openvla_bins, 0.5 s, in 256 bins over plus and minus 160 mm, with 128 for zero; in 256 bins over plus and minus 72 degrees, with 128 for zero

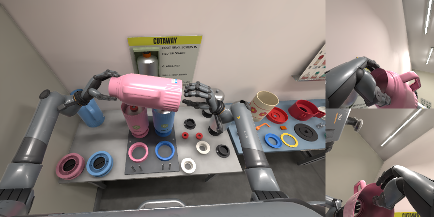R 96 -43 544, -99 -11 5, 2 -61 -79, 29, tips 17 24 124, 26 69 125, 6 69 124, -15 70 121. L -196 -85 564, 99 13 1, -13 99 3, 74, tips 17 -3 124, 28 -92 125, 6 -96 124, -16 -89 121. Base. Camera 869, 0 -61 -79

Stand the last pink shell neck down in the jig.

128 128 128 128 128 128 77 128 128 128 128 128 128 128 128 128 128 128 128 128 149 146 127 147 114 159 128 128 128 128 128 128 128 128 128 128 128 128 128 128 128
